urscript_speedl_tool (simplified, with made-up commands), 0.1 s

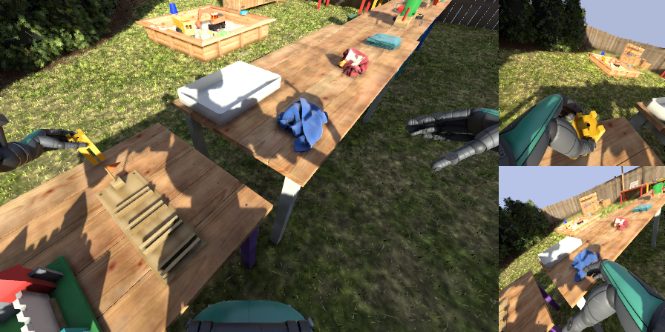R 336 249 270, -81 57 14, 18 1 98, 96, tips 15 -12 123, 21 106 124, 4 106 125, -13 107 122, -28 104 102. L -563 426 465, 55 61 57, 72 0 -69, 39, tips 18 -16 126, 22 -71 126, 5 -70 126, -13 -86 122, -28 -88 109. Base. Head 0 41. Camera 549, 0 77 64, 100 0 0

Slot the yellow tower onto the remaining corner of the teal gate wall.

right: speedl(in_tool([0.000, 0.000, 0.000, 0.00, 0.00, 0.00]), a=5)
right: rq_move(0)
right: set_thumb([0.000, 0.000, 0.000])
right: set_index([0.000, 0.000, 0.000])
right: set_middle([0.000, 0.000, 0.000])
right: set_ring([0.000, 0.000, 0.000])
right: set_little([0.000, 0.000, 0.000])
left: speedl(in_tool([0.170, 0.000, -0.128, 0.00, 0.00, 0.00]), a=5)
left: rq_move(191)
left: set_thumb([0.000, 0.000, 0.000])
left: set_index([0.000, 0.000, 0.000])
left: set_middle([0.000, 0.000, 0.000])
left: set_ring([0.000, 0.000, 0.000])
left: set_little([0.000, 0.000, 0.000])
set_base([0.000, 0.000, 0.00])
set_head([0.00, 0.00])
